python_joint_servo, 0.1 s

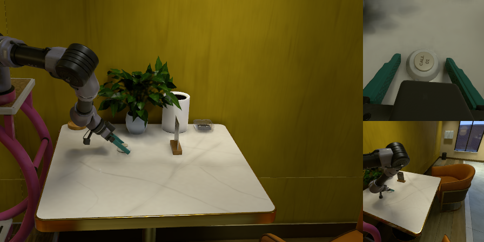R joints 39 83 39 129 20 -68 -42, 729 -26 765, 68 20 -71, 29 -96 0, 80. Camera 724 -1682 1571, 14 92 -38, 99 -12 6
arm.servo_j([0.677, 1.447, 0.687, 2.257, 0.352, -1.179, -0.737])
arm.gripper.move(0.080)

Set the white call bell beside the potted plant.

arm.servo_j([0.689, 1.400, 0.698, 2.307, 0.376, -1.183, -0.729])
